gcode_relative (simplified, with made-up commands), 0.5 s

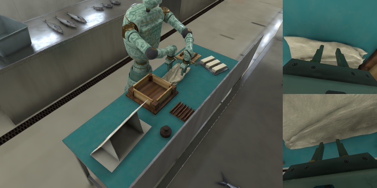R 381 -29 34, 0 0 -100, 8 -100 0, 40. L 525 -17 53, -6 -1 -100, 6 -100 1, 40. Base. Camera 1148 -1285 1162, -47 52 -71, 75 67 0

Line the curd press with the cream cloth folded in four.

T1 G91 G1 X-0.5 Y0.4 Z0.1
T2 G91 G1 X0.3 Y-0.4 Z-12.6
